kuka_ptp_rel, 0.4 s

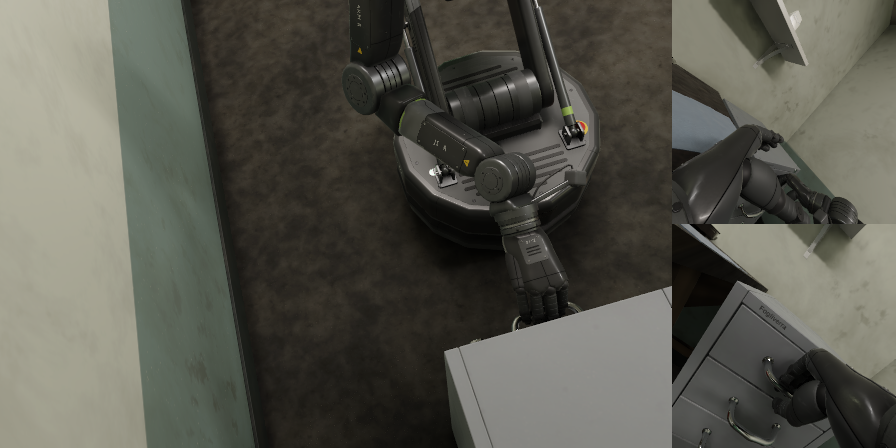R joints 25 14 -28 92 -16 -45 40, 609 -146 38, 44 0 -90, 90 0 44, 8, tips 15 34 124, 21 57 127, 4 57 125, -12 57 122, -27 65 109. L joints 42 46 -55 86 -1 37 131, 521 100 206, -14 -99 -1, -95 14 -27, 96, tips 15 12 123, 21 -106 124, 4 -106 125, -13 -107 122, -28 -104 102. Torso joints 187. Camera 876 -378 1021, -47 -5 -88, 23 96 -18

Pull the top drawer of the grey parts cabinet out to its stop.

R: PTP_REL {A1 -2.03, A2 0.94, A3 -0.01, A4 3.06, A5 0.08, A6 -0.69, A7 -0.22}
R: GRIP(0.0)
R: SET_thumb({thumb_x 0.4, thumb_y 6.6, thumb_z 0.1})
R: SET_index({index_x 0.2, index_y 3.4, index_z -0.1})
R: SET_middle({middle_x 0.0, middle_y -4.8, middle_z 0.1})
R: SET_ring({ring_x -0.1, ring_y 0.9, ring_z -0.6})
L: PTP_REL {A1 -0.08, A2 0.09, A3 0.06, A4 0.21, A5 0.02, A6 -0.08, A7 -0.05}
